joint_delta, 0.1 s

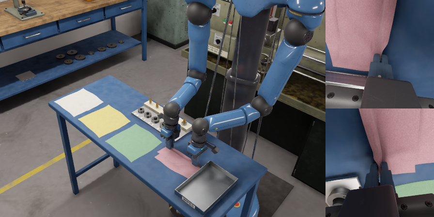R joints 0 -14 109 0 -93 -72, 374 -216 17, 0 1 -100, 95 -32 0, 8. L joints -41 10 83 -1 -92 -68, 423 -58 16, 0 -1 -100, -95 32 0, 2. Torso joints 795. Base. Camera 1489 252 1141, -73 -34 -59, -44 90 3

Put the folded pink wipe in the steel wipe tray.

R502503506500490498496 L501502508500490499498 B500500500
